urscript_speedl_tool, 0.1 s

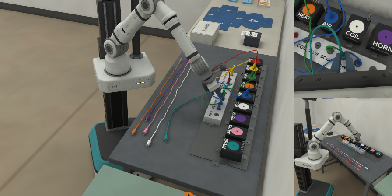R 375 903 1260, 58 81 6, 10 0 -99, 11. Base. Camera 994, 0 59 81, 100 0 0

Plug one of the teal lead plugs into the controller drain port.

speedl(in_tool([-0.020, -0.019, 0.010, 0.00, 0.00, 0.00]), a=5)
rq_move(254)
set_base([0.000, 0.000, 0.00])
